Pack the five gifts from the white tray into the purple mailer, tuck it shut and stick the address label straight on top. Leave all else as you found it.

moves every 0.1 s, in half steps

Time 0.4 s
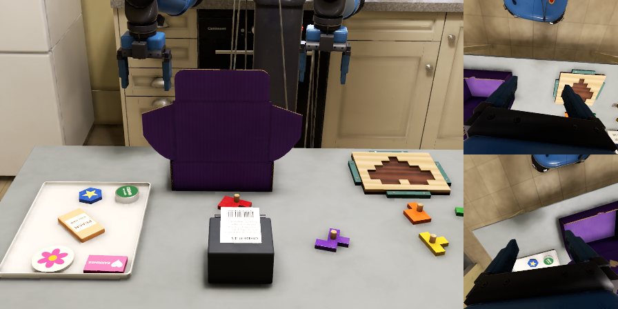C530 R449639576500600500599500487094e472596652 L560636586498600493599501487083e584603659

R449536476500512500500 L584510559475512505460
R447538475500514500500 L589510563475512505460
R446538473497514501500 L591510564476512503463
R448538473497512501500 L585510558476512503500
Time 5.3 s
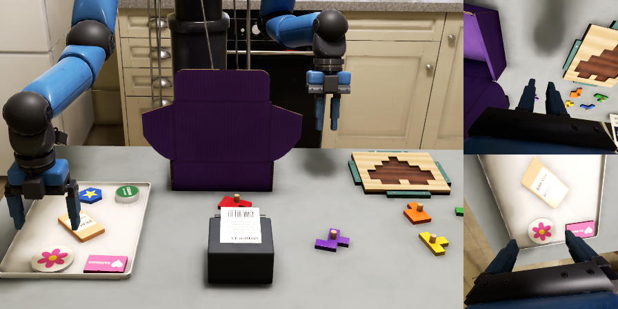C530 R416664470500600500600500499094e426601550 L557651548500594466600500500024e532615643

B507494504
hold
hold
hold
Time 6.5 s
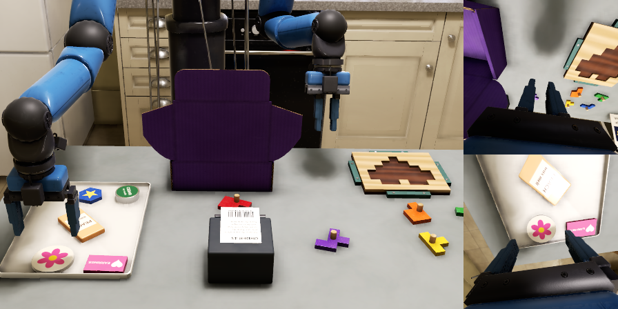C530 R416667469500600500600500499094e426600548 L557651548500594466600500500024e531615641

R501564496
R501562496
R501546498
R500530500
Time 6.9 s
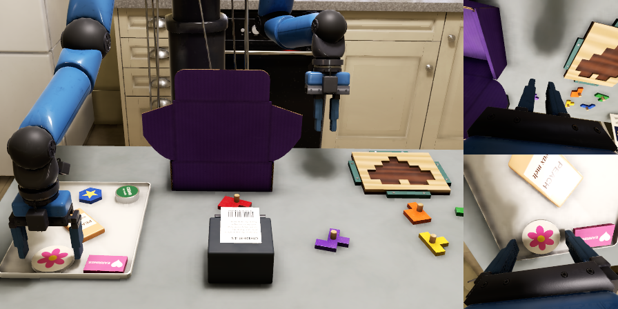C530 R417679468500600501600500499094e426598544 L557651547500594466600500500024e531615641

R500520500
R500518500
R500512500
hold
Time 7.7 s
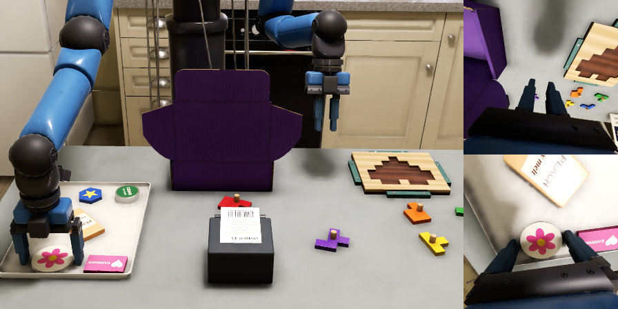C530 R416682468500600500600500499094e425596543 L557651548500594466600500500024e531615641

hold
hold
hold
hold
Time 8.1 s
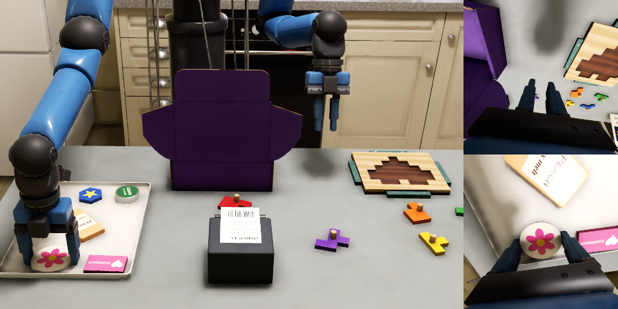C530 R416682468500600500600500499079e425596543 L557651548500594466600500500024e531615641

R501496503
R503474509500500500495
R507452523
R516452555
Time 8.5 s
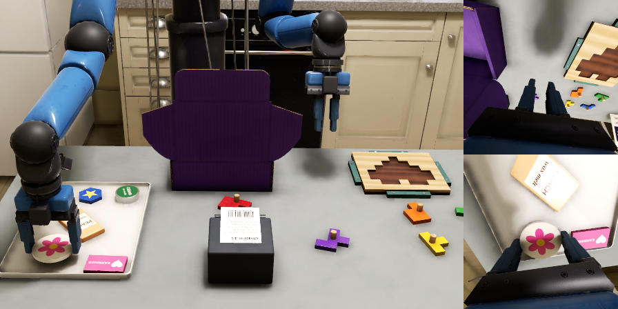C530 R418676472500600500600500499078e426601548 L557651547500594466600500500024e531615641

R524466585
R529476603
R530480614
R531480618
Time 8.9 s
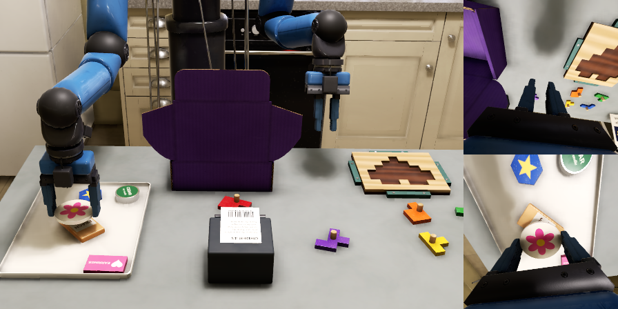C530 R424670495500600500600500499078e430613571 L557651548500594466600500500024e531615641

R532480619
R531480618
R529480618
R528478620
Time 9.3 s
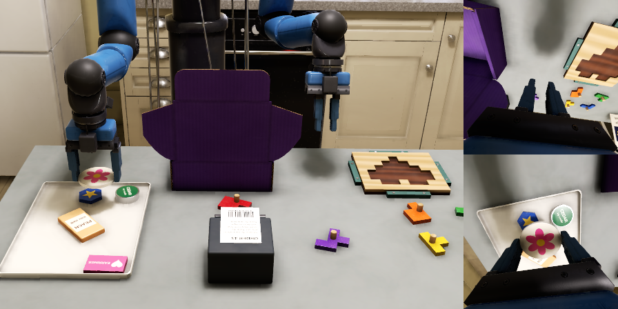C530 R430665520500600500600500499078e432618597 L557651548500594466600500500024e531615641

R528476620
R536476616
R546476608
R569480588
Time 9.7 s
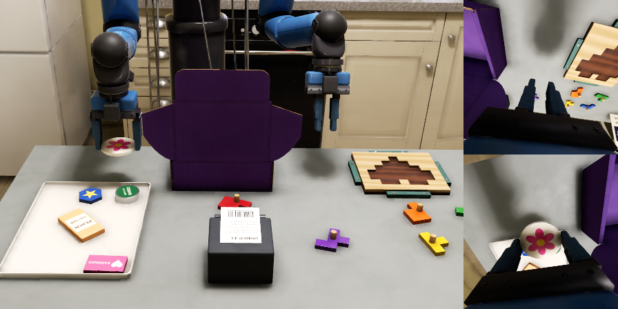C530 R440660545500600500600500499078e430616621 L557651548500594466600500500024e531615641

R596486563
R612494537
R620498512
R623502500
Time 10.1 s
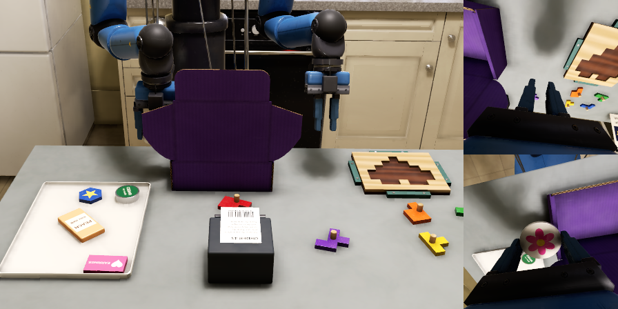C530 R464659551499600500600501500078e422616619 L557651548500594466600500500024e531615641

R626502497
R615520500
R596550500
R563580500
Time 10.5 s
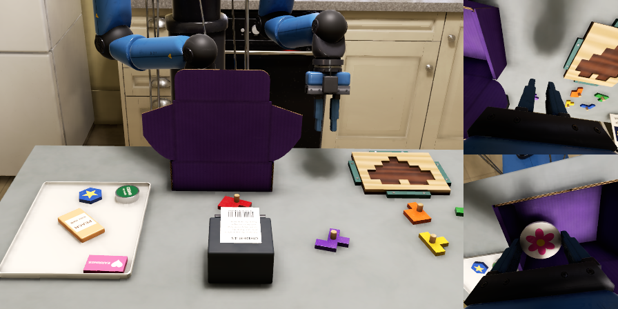C530 R486666551499600500600501500078e428618606 L557651548500594466600500500024e531615641

R527598500
R506588500
R500558500
R500530500
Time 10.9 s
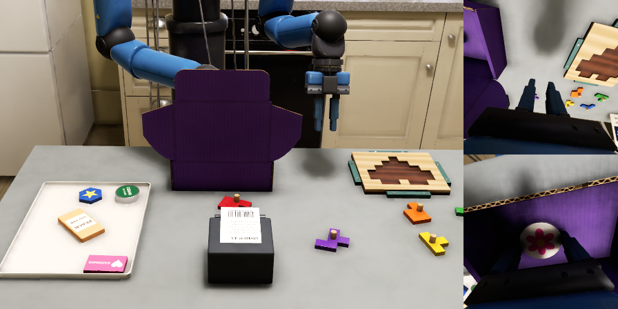C530 R488682551500600500600500499078e429618605 L557651548500594466600500500024e531615641

hold
hold
hold
R500500500500500500513
hold
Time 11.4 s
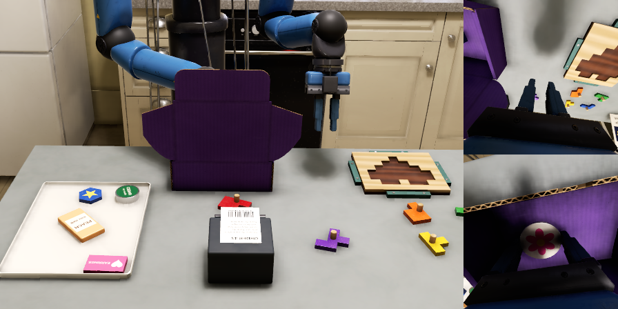C530 R488683551500600500600500499078e429618605 L557651548500594466600500500024e531615641

hold
hold
hold
R500478500
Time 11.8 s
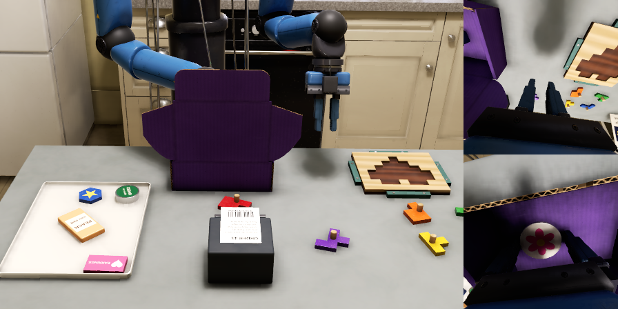C530 R488683551500600500600500499091e429618605 L557651548500594466600500500024e531615641

R500446500
R494416500
R485394500500498500500
R456412501500490500500
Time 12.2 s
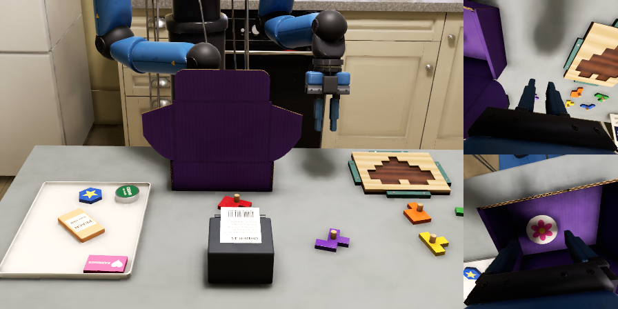C530 R487666551500600500600500500091e428618605 L557651548500594466600500500024e531615641

R414450501500482500500
R387480501499478502500
R376494502499476502500
R377500500501476503500
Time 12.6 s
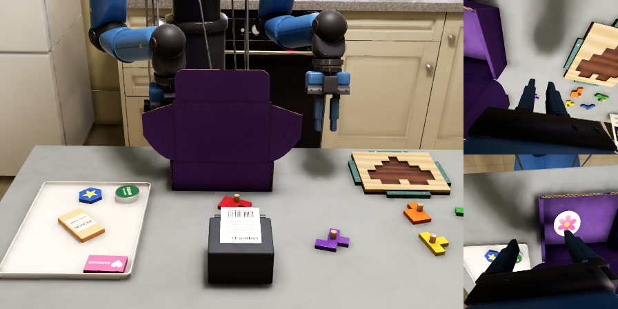C530 R464659551501600500599499516091e422616617 L557651548500594466600500500024e531615641

R378502494499476502500
R386508475499474502500
R396514451499472502500
R417522424499470502500
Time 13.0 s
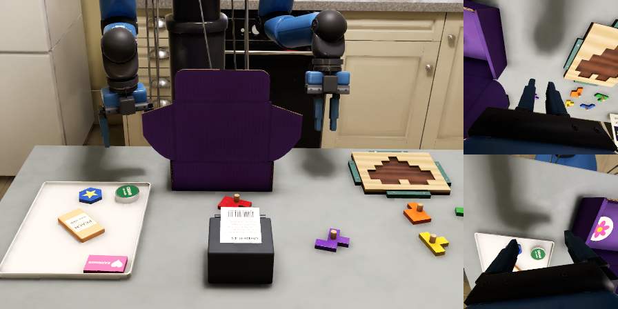C530 R440660546501600500594499534091e429615624 L557651548500594466600500500024e531615641

R439528400499472502500
R458532385499474504500
R469532382499476504500
R473530383499476502500
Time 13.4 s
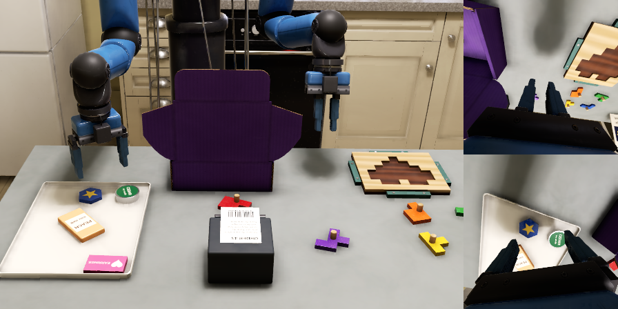C530 R430667523500600500585500552091e432618602 L557651548500594466600500500024e531615641

R475530384500476500500
R477528390500478500500
R479524404497480501500
R485516435497486501500
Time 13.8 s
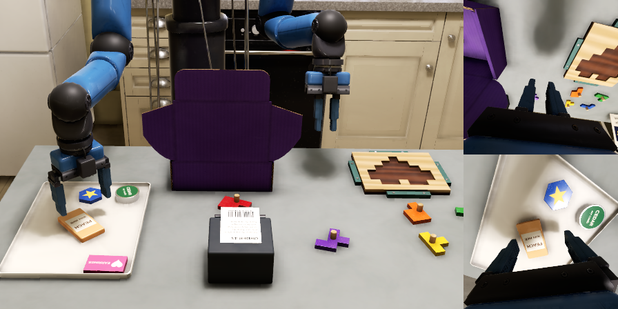C530 R425673500500600501575499566091e431615579 L557651548500594466600500500024e531615641

R492508470
hold
hold
hold
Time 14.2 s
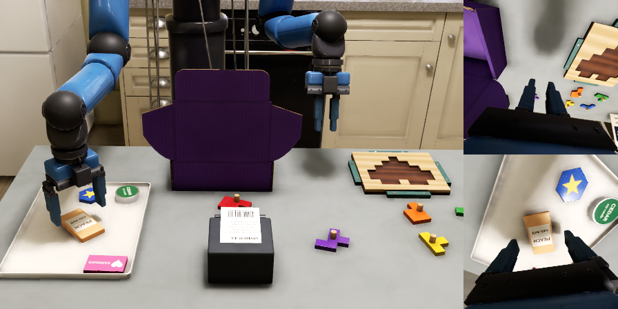C530 R424674496500600500574500568091e430614575 L557651548500594466600500500024e531615641

hold
R501516498500498500481
R501532498
R501532498
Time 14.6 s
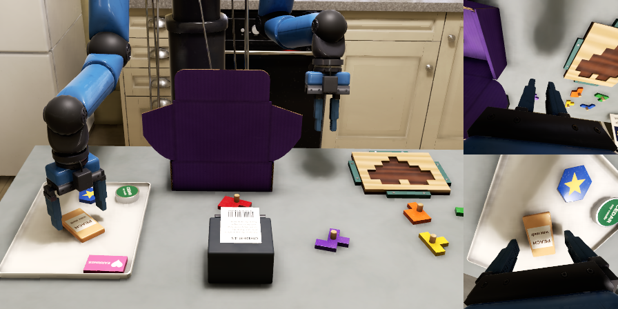C530 R424677496500600500573500568087e430614575 L557651548500594466600500500024e531615641

R500524500
R500520500
R500518500
R500512500
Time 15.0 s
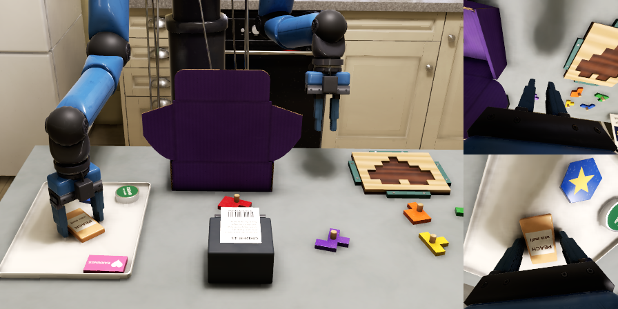C530 R424682496500600500573500568072e430614575 L557651548500594466600500500024e531615641

hold
hold
R500500500500500500477
hold
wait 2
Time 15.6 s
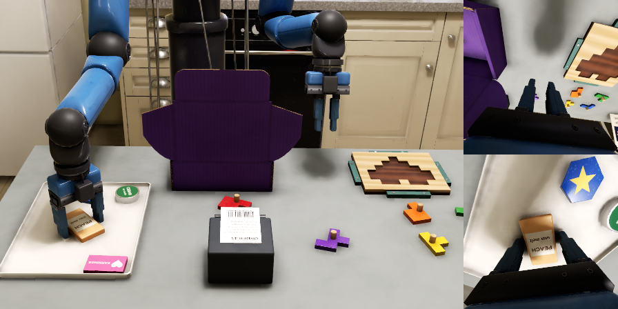C530 R424683495500600500573500568066e430614575 L557651548500594466600500500024e531615641

hold
hold
hold
R500502500500500500494
R500486506500504500500
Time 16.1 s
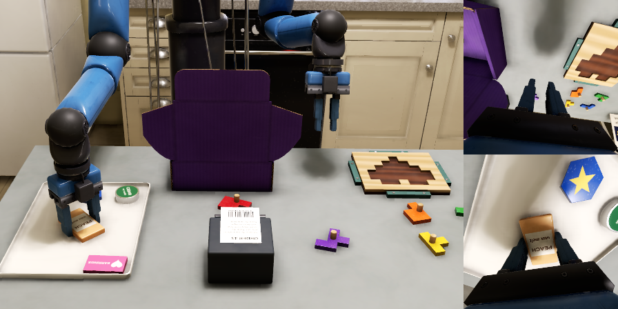C530 R424682496500600500573500568054e430614575 L557651548500594466600500500024e531615641

R505458516500510500500
R514444544500516500500
R525450583500522500500
R531462610500524500500
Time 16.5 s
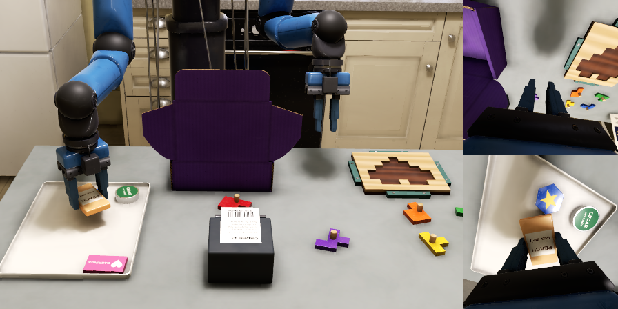C530 R428672508500600499582501557054e431617586 L557651547500594466600500500024e531615641

R533466617500524500500
R535468617503524499500
R534468615503524499500
R531470602502522501500
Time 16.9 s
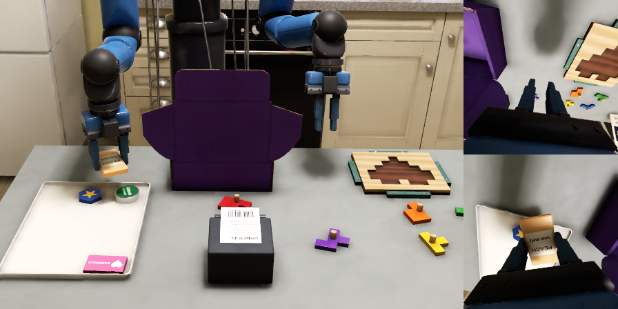C530 R435665534500600500591501542054e432618610 L557651548500594466600500500024e531615641

R528474584500518500500
R545478572501518498500
R574478567503522499500
R597482551503526499500
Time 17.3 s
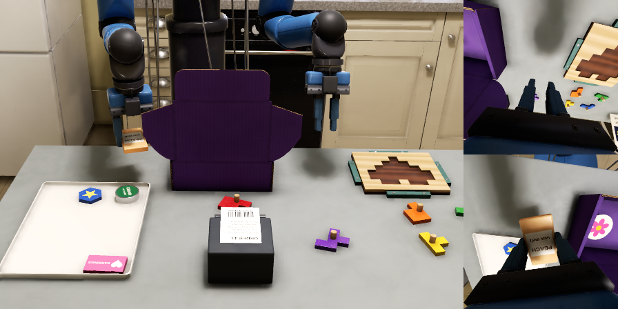C530 R448659549499600500596501527054e427615624 L557651548500594466600500500024e531615641

R615492529501526498500
R624498511501526498500
R627500502501524498500
R622512498501522498500
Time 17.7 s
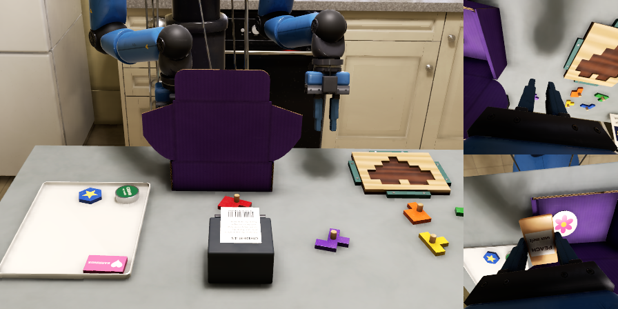C530 R474659551499600500600501508054e423617613 L557651548500594466600500500024e531615641

R609534498501520498500
R580562499501514498500
R540590500501508498500
R511588499
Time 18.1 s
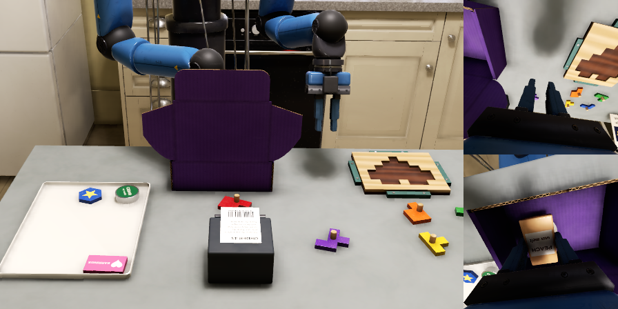C530 R488675551499600500600501499054e429618604 L557651548500594466600500500024e531615641

R500562500
R498532499
R500512500
hold
